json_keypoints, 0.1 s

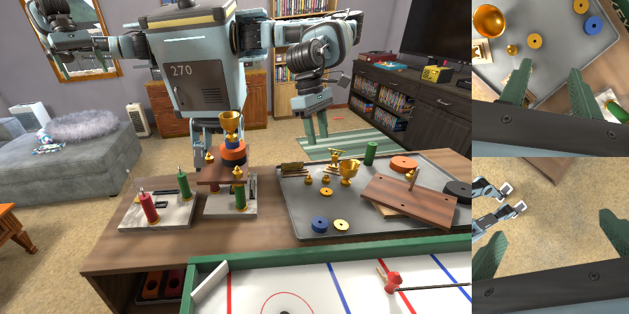R 361 -266 1200, 13 23 -97, 88 -47 1, 110. L 436 487 1008, 18 22 -96, 78 -62 1, 44. Base. Camera 1020 423 1301, -82 -25 -52, -23 97 -10
{"right": {"points": [345.8, -293.1, 1316.1, 303.9, -235.7, 1199.6, 418.8, -296.5, 1200.8]}, "left": {"points": [414.0, 460.2, 1122.9, 461.0, 466.8, 1008.2, 411.1, 506.3, 1007.7]}, "base": [0.0, 0.0, 0.000]}

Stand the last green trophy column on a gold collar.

{"right": {"points": [345.8, -293.0, 1315.8, 303.8, -235.6, 1199.3, 418.7, -296.5, 1200.6]}, "left": {"points": [380.7, 497.1, 1105.4, 425.9, 502.4, 989.9, 376.7, 542.7, 990.0]}}
